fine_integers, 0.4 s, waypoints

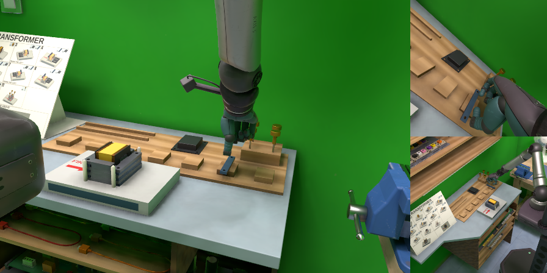R 604 -175 61, 0 1 -100, 99 14 0, 15, tips 17 26 107, 17 68 108, 6 43 74, -10 40 66, -21 39 60. Base. Camera -103 -341 361, 89 29 -34, 33 -94 6
60384,-17510,6128,-20531,-23750,-75,1476,1708,2617,10665,1734,6836,10789,633,4349,7425,-989,4023,6569,-2109,3860,5955,0,0,0

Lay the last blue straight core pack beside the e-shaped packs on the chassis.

60376,-17500,6115,-20533,-23745,-74,5596,1920,-139,12442,1907,9829,12532,434,7135,11828,-992,4028,6586,-2077,3863,5955,17,-2,-1
